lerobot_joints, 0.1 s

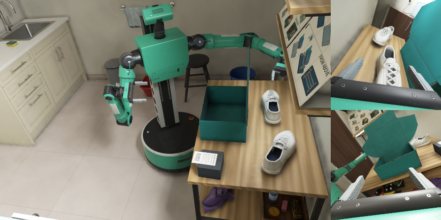R joints 19 18 26 133 -80 91 -3, 443 -234 239, 36 93 -7, 87 -36 -34, 110. L joints 25 78 -19 85 -43 47 -49, 646 544 162, 73 -61 -33, -56 -80 24, 110. Torso joints 511. Base. Camera 1785 -424 1116, -78 17 -61, 31 94 -13
{"right_j1.pos": 19.0, "right_j2.pos": 18.5, "right_j3.pos": 26.0, "right_j4.pos": 133.0, "right_j5.pos": -80.1, "right_j6.pos": 90.5, "right_j7.pos": -3.0, "right_grip.pos": 100, "left_j1.pos": 25.1, "left_j2.pos": 78.4, "left_j3.pos": -19.0, "left_j4.pos": 84.7, "left_j5.pos": -43.3, "left_j6.pos": 47.4, "left_j7.pos": -48.7, "left_grip.pos": 100, "t1.pos": 511.3, "forward.pos": 0.0, "left.pos": 0.0, "turn_left.pos": 0.0}

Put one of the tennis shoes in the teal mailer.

{"right_j1.pos": 19.0, "right_j2.pos": 18.5, "right_j3.pos": 26.0, "right_j4.pos": 133.0, "right_j5.pos": -80.1, "right_j6.pos": 90.5, "right_j7.pos": -3.0, "right_grip.pos": 100, "left_j1.pos": 26.7, "left_j2.pos": 78.1, "left_j3.pos": -20.1, "left_j4.pos": 84.8, "left_j5.pos": -44.9, "left_j6.pos": 47.8, "left_j7.pos": -47.0, "left_grip.pos": 64, "t1.pos": 511.3, "forward.pos": 0.0, "left.pos": 0.1, "turn_left.pos": 0.0}
